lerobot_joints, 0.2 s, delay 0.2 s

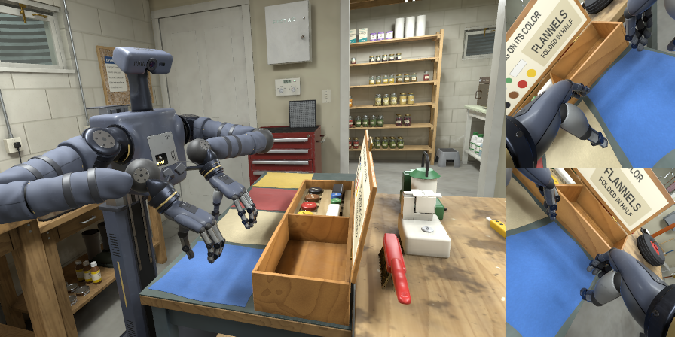R joints 37 80 -38 126 -112 61 -155, 461 -304 72, 0 0 -100, 93 36 0, 38, tips 15 21 124, 21 73 125, 4 73 125, -12 74 122, -27 76 109. L joints 82 1 -88 107 45 -99 94, 436 -119 70, 1 1 -100, -99 12 0, 96, tips 15 12 123, 21 -106 124, 4 -106 126, -12 -107 121, -28 -104 102. Torso joints 670. Base. Camera 868 -841 432, -42 87 -25, 90 42 -7
{"right_j1.pos": 36.9, "right_j2.pos": 79.6, "right_j3.pos": -37.5, "right_j4.pos": 126.3, "right_j5.pos": -111.7, "right_j6.pos": 60.6, "right_j7.pos": -155.2, "right_grip.pos": 39, "right_thumb_x.pos": 15.2, "right_thumb_y.pos": 20.9, "right_thumb_z.pos": 124.1, "right_index_x.pos": 21.0, "right_index_y.pos": 73.5, "right_index_z.pos": 125.3, "right_middle_x.pos": 4.1, "right_middle_y.pos": 73.4, "right_middle_z.pos": 125.2, "right_ring_x.pos": -12.4, "right_ring_y.pos": 73.9, "right_ring_z.pos": 121.8, "right_little_x.pos": -27.4, "right_little_y.pos": 76.1, "right_little_z.pos": 109.2, "left_j1.pos": 81.5, "left_j2.pos": 0.9, "left_j3.pos": -87.6, "left_j4.pos": 106.9, "left_j5.pos": 45.3, "left_j6.pos": -99.1, "left_j7.pos": 93.6, "left_grip.pos": 100, "left_thumb_x.pos": 14.9, "left_thumb_y.pos": 12.1, "left_thumb_z.pos": 122.9, "left_index_x.pos": 20.9, "left_index_y.pos": -106.0, "left_index_z.pos": 124.1, "left_middle_x.pos": 4.2, "left_middle_y.pos": -106.1, "left_middle_z.pos": 125.7, "left_ring_x.pos": -12.3, "left_ring_y.pos": -107.2, "left_ring_z.pos": 121.5, "left_little_x.pos": -28.3, "left_little_y.pos": -104.3, "left_little_z.pos": 102.3, "t1.pos": 670.4, "forward.pos": 0.0, "left.pos": 0.0, "turn_left.pos": 0.0}

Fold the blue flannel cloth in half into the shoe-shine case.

{"right_j1.pos": 34.7, "right_j2.pos": 85.1, "right_j3.pos": -37.4, "right_j4.pos": 127.4, "right_j5.pos": -109.8, "right_j6.pos": 56.3, "right_j7.pos": -154.4, "right_grip.pos": 40, "right_thumb_x.pos": 15.3, "right_thumb_y.pos": 20.5, "right_thumb_z.pos": 124.1, "right_index_x.pos": 21.0, "right_index_y.pos": 73.7, "right_index_z.pos": 125.4, "right_middle_x.pos": 4.1, "right_middle_y.pos": 73.6, "right_middle_z.pos": 125.2, "right_ring_x.pos": -12.5, "right_ring_y.pos": 73.6, "right_ring_z.pos": 121.8, "right_little_x.pos": -27.3, "right_little_y.pos": 76.0, "right_little_z.pos": 109.2, "left_j1.pos": 82.0, "left_j2.pos": -1.0, "left_j3.pos": -87.9, "left_j4.pos": 105.2, "left_j5.pos": 45.9, "left_j6.pos": -97.5, "left_j7.pos": 92.8, "left_grip.pos": 100, "left_thumb_x.pos": 15.0, "left_thumb_y.pos": 12.2, "left_thumb_z.pos": 122.9, "left_index_x.pos": 21.2, "left_index_y.pos": -106.0, "left_index_z.pos": 123.7, "left_middle_x.pos": 4.1, "left_middle_y.pos": -106.3, "left_middle_z.pos": 125.7, "left_ring_x.pos": -12.1, "left_ring_y.pos": -107.4, "left_ring_z.pos": 122.0, "left_little_x.pos": -27.8, "left_little_y.pos": -103.7, "left_little_z.pos": 102.8, "t1.pos": 670.7, "forward.pos": 0.1, "left.pos": 0.0, "turn_left.pos": 1.0}
